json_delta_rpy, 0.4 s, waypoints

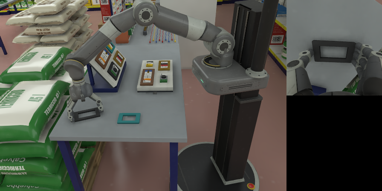R 748 -24 22, 1 0 -100, 99 11 1, 128, tips 0 -78 176, 30 73 178, 0 73 178, -30 73 178. Base. Camera 567 1040 773, -10 -83 -55, -98 16 -7

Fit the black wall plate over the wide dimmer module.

{"arm": {"position": {"x": -16.0, "y": -7.6, "z": 53.5}, "rotation": {"roll": 0.0, "pitch": -0.1, "yaw": 3.6}, "grip": 0.74, "thumb": {"thumb_x": 0.0, "thumb_y": 17.8, "thumb_z": 2.6}, "index": {"index_x": 0.0, "index_y": -9.5, "index_z": 1.0}, "middle": {"middle_x": 0.0, "middle_y": -9.5, "middle_z": 0.9}, "ring": {"ring_x": 0.0, "ring_y": -9.1, "ring_z": 1.0}}}
